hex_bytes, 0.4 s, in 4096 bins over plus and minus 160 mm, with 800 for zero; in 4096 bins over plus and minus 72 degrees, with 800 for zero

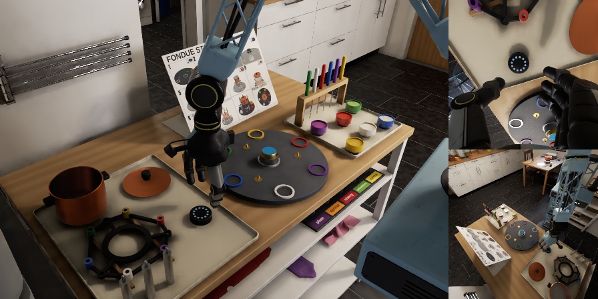R -38 634 747, -1 100 3, -37 -3 93, 74, tips 0 -50 176, 30 47 178, 0 48 178, -30 48 178. Camera 727, 0 57 82, 100 0 0

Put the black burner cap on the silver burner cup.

8F977A9698037FA76382E800800800800800800800800800800800800
